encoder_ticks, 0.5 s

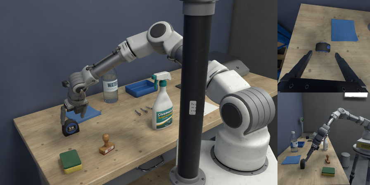R joints -38 67 51 82 88 -47 78, 324 620 91, 36 37 -86, 72 -70 0, 80. Torso joints 420. Camera -586 169 654, 90 15 -42, 16 -99 -3
1614,2806,2628,2976,3050,1518,2935,80,420

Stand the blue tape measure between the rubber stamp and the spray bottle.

1593,2869,2622,2903,3030,1525,2911,80,420
